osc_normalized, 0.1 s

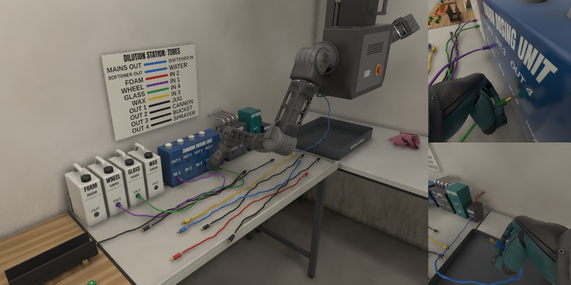R 323 -394 275, -22 41 -88, 97 10 -20, 1, tips 21 36 106, 18 59 107, 6 46 63, -10 44 56. L 479 364 32, 39 -32 -86, -2 -94 34, 1, tips 19 -35 105, 19 -57 107, 6 -45 63, -10 -43 56. Base. Camera -599 1338 789, 68 -62 -39, -68 -73 -3

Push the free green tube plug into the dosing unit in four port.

[0.000, 0.000, 0.000, 0.000, 0.000, 0.000, 1.00, 0.000, 0.000, 0.000, 0.000, 0.000, 0.000, 0.000, 0.000, 0.000, 0.000, 0.000, 0.000, 0.014, -0.001, 0.001, 0.000, 0.000, 0.000, 1.00, 0.000, 0.019, 0.012, -0.003, -0.016, 0.012, 0.000, 0.000, 0.000, 0.000, 0.000, 0.000, 0.000, 0.000, 0.000]
